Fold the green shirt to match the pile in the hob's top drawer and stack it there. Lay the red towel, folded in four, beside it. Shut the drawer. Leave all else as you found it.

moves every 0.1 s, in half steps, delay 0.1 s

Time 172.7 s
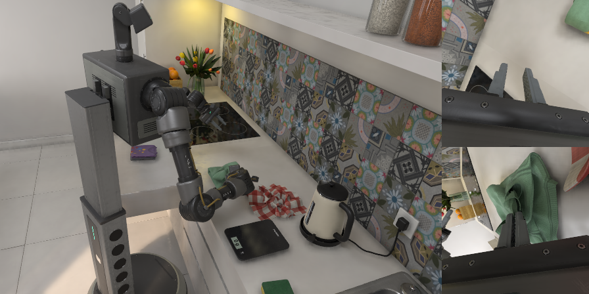C530 R527724578497555583519582446003e488686475 L514695653571571500439561450028e417686639

R504504488
R506508483
R505510485500500500514
R504508488500500500511
R505504490500500500523
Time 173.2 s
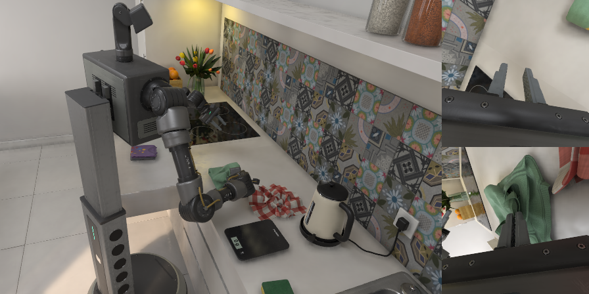C530 R528726575497555583519582446003e488685473 L514695653571571500439561450028e417686639

R505500485
R506496483
R508492476
R510488471
R511482466
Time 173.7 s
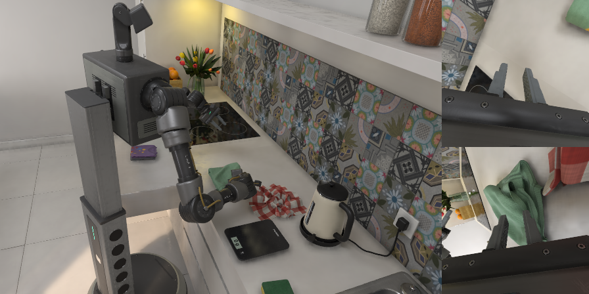C530 R530725571497555583519582446026e488684471 L514695653571571500439561450028e417686639

R509476467
R504478477500498494500
R498482488498496488500
R496482495497496480500
R496478495495494474500
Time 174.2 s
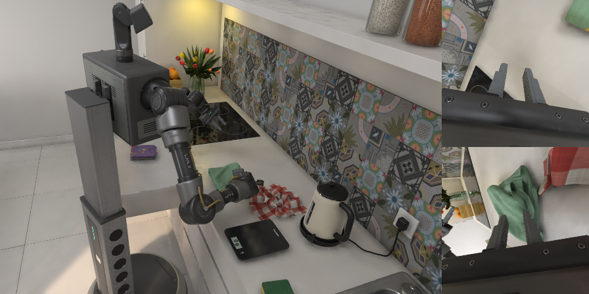C530 R531720565499556583524581446026e489680465 L514695653571571500439561450028e417686639

R494476496496494472500
R495476498496494472500
R495480498494494472500
R497480499494494472500
R497482499494494472500
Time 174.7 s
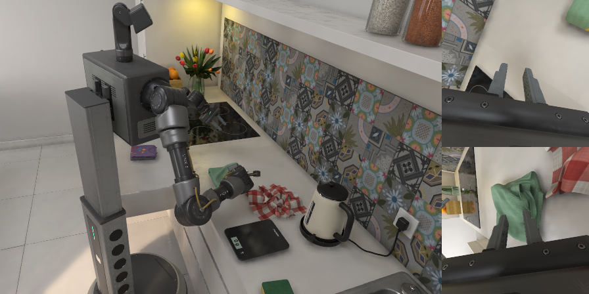C530 R530715564508559580544570444026e486679461 L514695653571571500439561450028e417686639

R497486499496494472500
R498488501492492473500
R496492501489488476500
R497492503485488478500
R499496503486488480500e513500506
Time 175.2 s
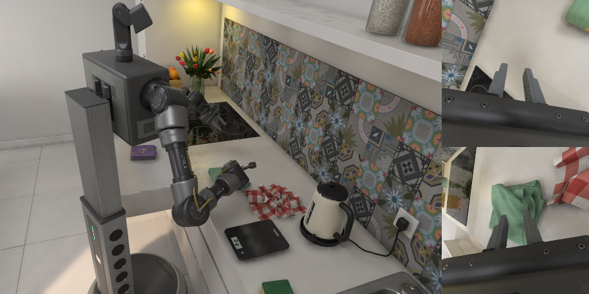C530 R529712564516561577562554444026e484678460 L514695653571571500439561450028e417686639

R499496503491492486500
hold
hold
hold
hold
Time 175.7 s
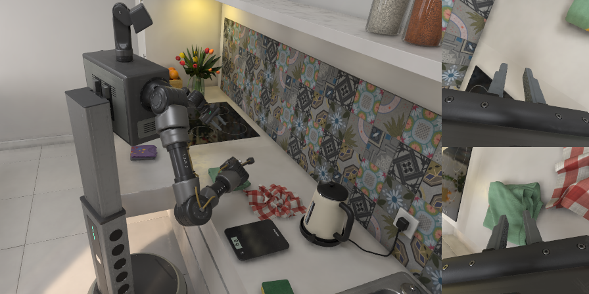C530 R529711565517564575569546444026e486678461 L514695653571571500439561450028e417686639

R500498500493496492500
R499496503488490485500
R497494503483488478500
R495496504483488478500
R496494506483488478500
R494494507486486480500
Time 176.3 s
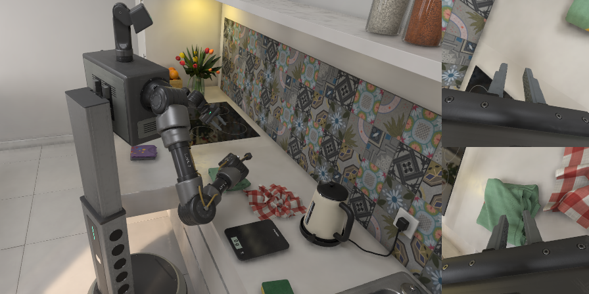C530 R529711565521569570577532445026e489678462 L514695653571571500439561450028e417686639

R494494507485486478500
R494496507483486478500
R495496508483488478500
R495496508486488480500
R495496508486488480500
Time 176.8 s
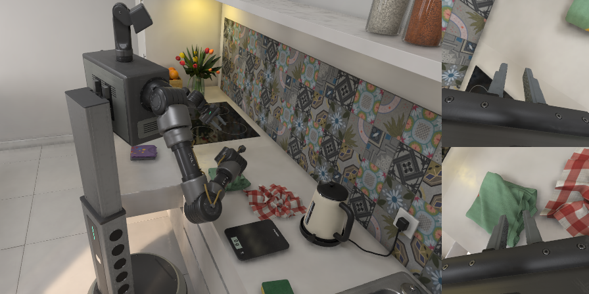C530 R528709567526573563587510452026e494678465 L514695653571571500439561450028e417686639

R493494509483486478500
R495496510483486478500
R493496511483486478500
R493498511486488480500
R493496511486488480500
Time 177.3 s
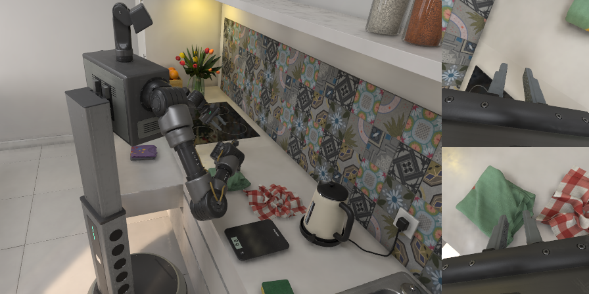C530 R526709569533576557592489462026e499679470 L514695653571571500439561450028e417686639

R492498514484488480500e534502530
R493496515483486478500e553486529
R493500515483486478500e566474529
R495500515484486480500e583460533
R494500513487490483500e595446537
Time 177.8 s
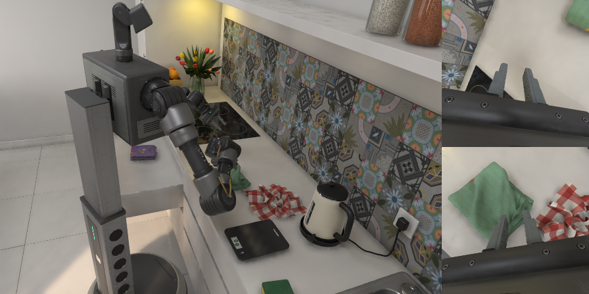C530 R524708572541576551591468475026e508678477 L514695653571571500439561450028e417686639

R494498513491492486500e605430536
R495500508491492488500e605412530
R497500503492494490500e582422519
R500502500493494492500e550444509
hold
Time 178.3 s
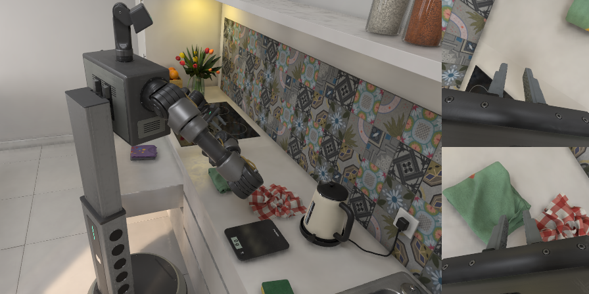C530 R524707575547574548588455485026e530661485 L514695653571571500439561450028e417686639

R498500501
hold
hold
hold
hold
R501500497496498500500e516468490
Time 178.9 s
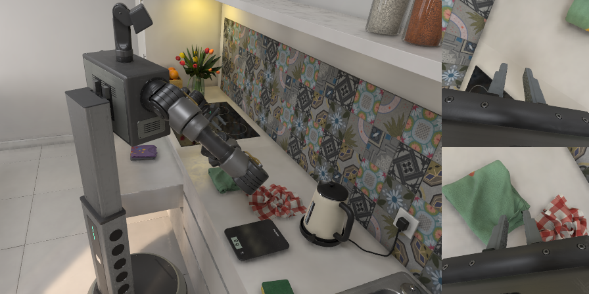C530 R523708575547574547587453487026e533658486 L514695653571571500439561450028e418686639

R507498489493498498500e529442485
R513496483491498499500e541426491
R516496481493498498500e541430508
R520496478491500499500e545434530
R522494479491500499500e541446549
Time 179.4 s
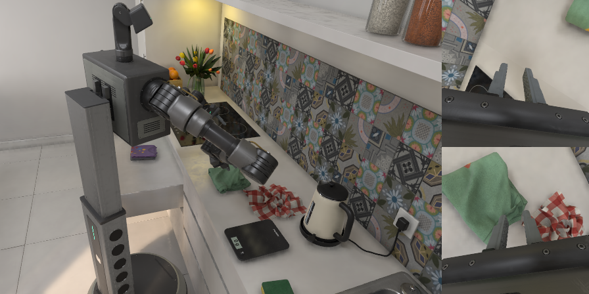C530 R525707572547576544587451491026e540647485 L514695653571571500439561450028e417686639

R520498473489500500500e533464560
R526496471489500498500e525478561
R524498474489500498500e512500555
R524498474488498496500e501520538
R524498472486498497500e485538501
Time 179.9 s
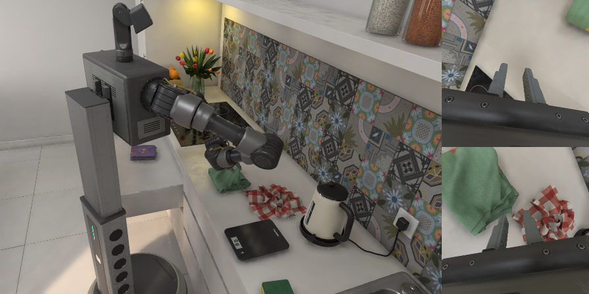C530 R530706566548579538587450496026e547639497 L514695653571571500439561450028e417686639

R520500478e481536484
R510502488496502500500e487520483
hold
hold
hold
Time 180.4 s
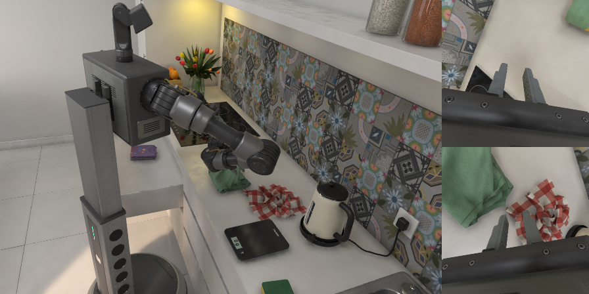C530 R533706563548581533586449499026e544645496 L514695653571571500439561450028e417686639

hold
L500510487497502503540
L500520472496504506540
R500500500 L502532454493508509540e507498491
L503540444490510512540e507494506
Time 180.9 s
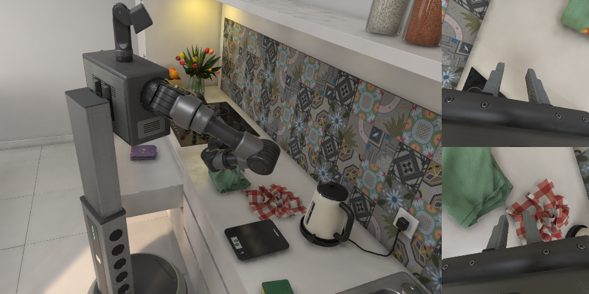C530 R533706563548581533586449499026e544645496 L514698650569572498437559450045e418686638

L502544437488512515540e508488521
L502544435487512517533e509484531
L502542435487512517500e514480531
L502540437487512517500e519476529
L503538439488512519500e526474524
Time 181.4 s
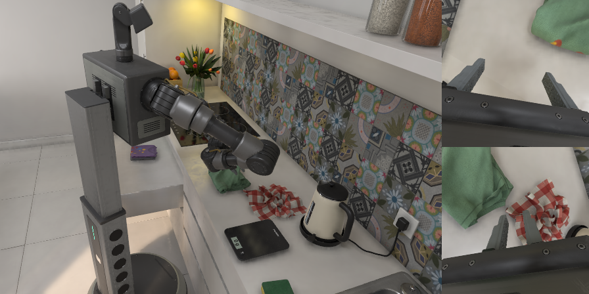C530 R533706563548581533586449499026e544645496 L515708634558580484425545451100e420683642

L504532441490512519500e534470517
L503526444495510521500e544466509
L503522445499510522500e551460505
L506518447501508525500e559452499
L506518447501508525500e562448494
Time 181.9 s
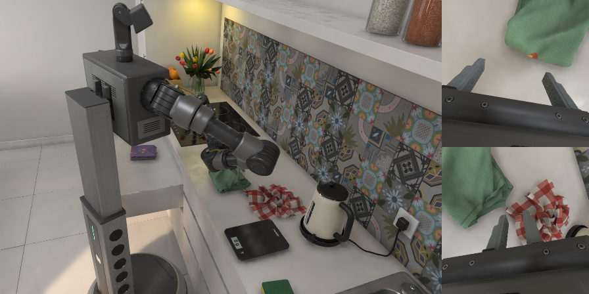C530 R533706563548581533586449499026e544645496 L516716620542588476415529456100e428676646

L505514449503508525500e562446488
L502516454503508525500e560444484
L502516459503508525500e559440480
Re503494503 L501520463503508525500e559438476
L502524470502508523500e555440471
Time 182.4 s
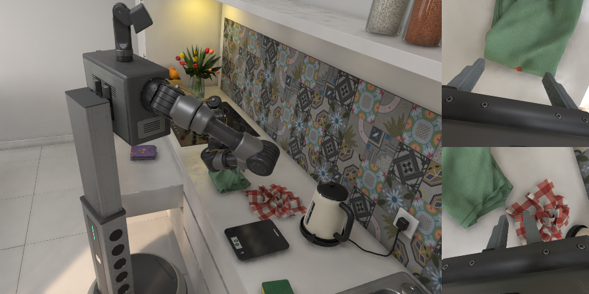C530 R533706563548581533586449499026e544645496 L517720609521595475408511462100e443663643

L501530478501506521500e550444467
L500540489500504513500
L500546496
L499546498
L500534500
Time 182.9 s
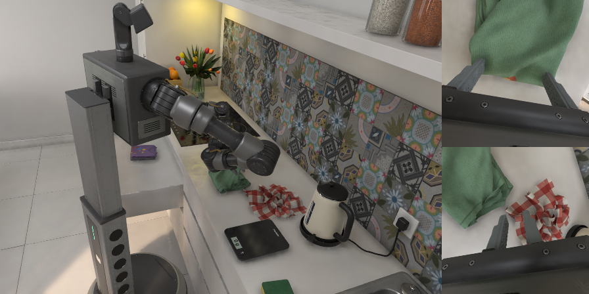C530 R533706563548581533586449499026e544645496 L517729605509597476406500466100e452653636

L500520500
hold
hold
hold
hold
hold
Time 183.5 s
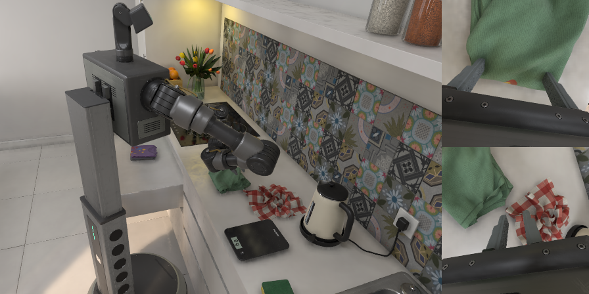C530 R533706563548581533586449499026e544645496 L517733605509596475406500466100e452654635

Le505492502
hold
Le508486504
Re503496501 L497502499
L498504501
